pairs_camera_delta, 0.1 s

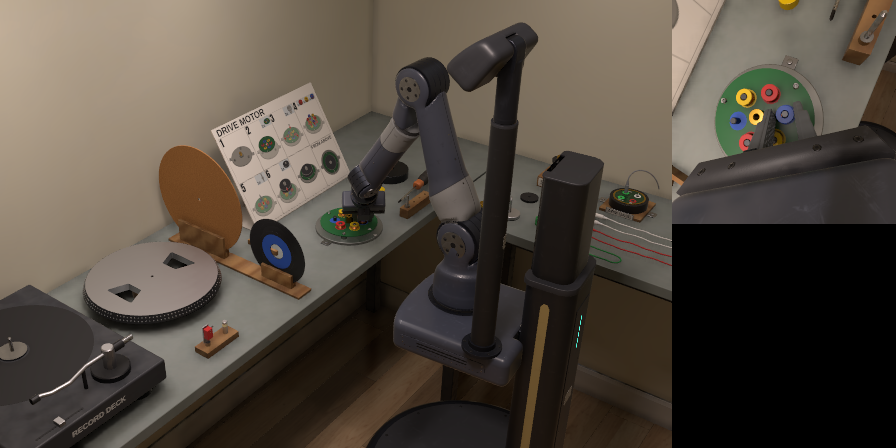R 72 -19 2409, 0 40 92, 100 -1 0, 29. Base. Camera 1261, 0 -86 -51

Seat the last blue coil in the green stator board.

position x=+0 y=-3 z=-3 | base forward=+0 left=+0 turn_left=+0.0
